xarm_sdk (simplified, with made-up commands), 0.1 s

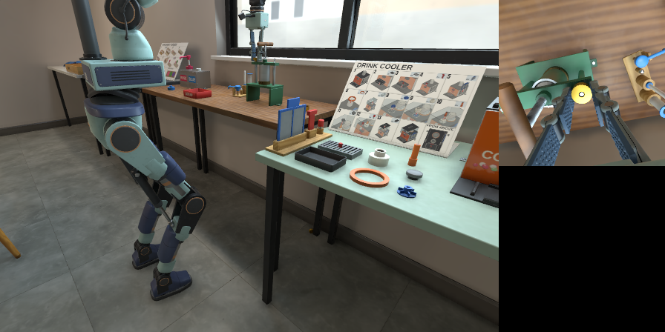R 615 65 996, 0 1 -100, -20 98 0, 27. Base. Camera -201 -1029 1036, 53 74 -42, 82 -58 0
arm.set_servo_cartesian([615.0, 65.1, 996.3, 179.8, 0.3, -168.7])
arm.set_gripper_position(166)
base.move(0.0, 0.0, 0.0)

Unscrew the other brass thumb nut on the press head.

arm.set_servo_cartesian([614.5, 62.3, 997.3, 179.8, 0.3, -169.2])
arm.set_gripper_position(235)
